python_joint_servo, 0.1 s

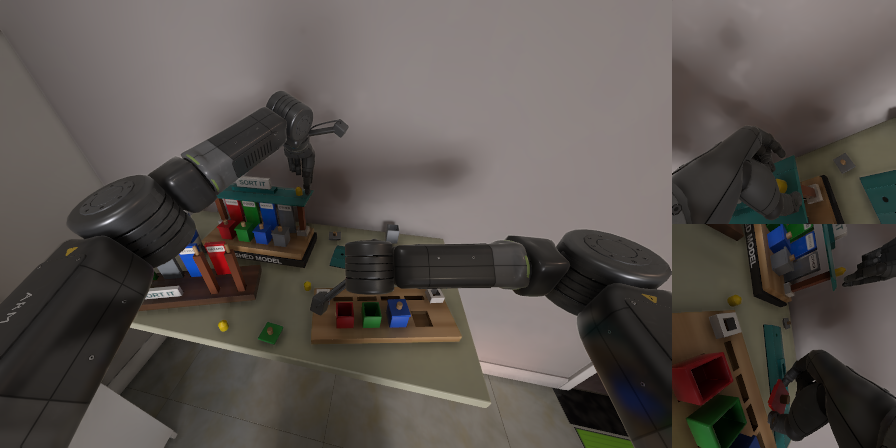R joints 93 25 -90 117 42 -100 54, 481 -78 90, 21 -48 -85, 92 40 0, 24, tips 15 18 124, 15 70 125, 7 45 63, -10 42 56, -22 42 51. L joints 104 11 -79 47 65 -77 38, 702 95 221, 0 0 -100, -100 -4 0, 35, tips 15 -12 124, 15 -81 125, 6 -43 74, -10 -40 66, -22 -39 60. Torso joints 254. Base. Camera 122 2 499, 81 2 -58, 3 -100 0
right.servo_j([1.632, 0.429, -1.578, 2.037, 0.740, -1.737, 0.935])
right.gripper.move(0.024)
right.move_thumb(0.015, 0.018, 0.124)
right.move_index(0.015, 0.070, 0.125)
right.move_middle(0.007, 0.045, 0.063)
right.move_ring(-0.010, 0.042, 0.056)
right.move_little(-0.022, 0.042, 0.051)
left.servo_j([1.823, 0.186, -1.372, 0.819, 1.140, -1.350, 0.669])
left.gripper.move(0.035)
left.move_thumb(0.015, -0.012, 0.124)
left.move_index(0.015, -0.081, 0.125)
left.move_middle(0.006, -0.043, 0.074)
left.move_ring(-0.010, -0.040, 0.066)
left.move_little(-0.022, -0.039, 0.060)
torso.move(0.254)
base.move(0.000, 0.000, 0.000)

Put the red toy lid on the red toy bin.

right.servo_j([1.687, 0.244, -1.620, 1.987, 0.850, -1.918, 1.193])
right.gripper.move(0.009)
right.move_thumb(0.016, 0.028, 0.123)
right.move_index(0.017, 0.059, 0.123)
right.move_ring(-0.010, 0.042, 0.057)
left.servo_j([1.826, 0.187, -1.371, 0.820, 1.141, -1.353, 0.669])
left.move_thumb(0.015, -0.013, 0.124)
torso.move(0.252)
